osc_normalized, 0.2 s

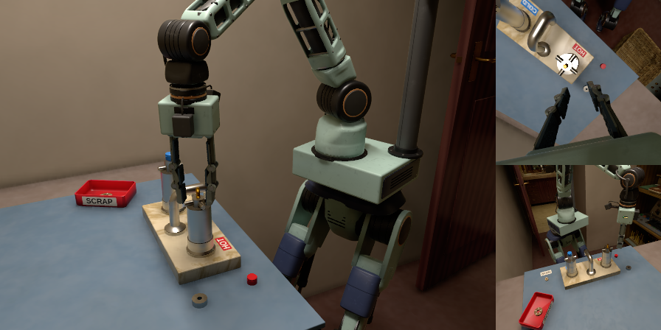R 529 5 213, -1 0 -100, -57 82 1, 44. Base. Camera 992 601 581, -66 -65 -39, -70 71 0

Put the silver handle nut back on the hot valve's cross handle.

[0.145, 0.165, -0.199, -0.001, 0.009, 0.157, 0.37, 0.000, 0.000, 0.000]
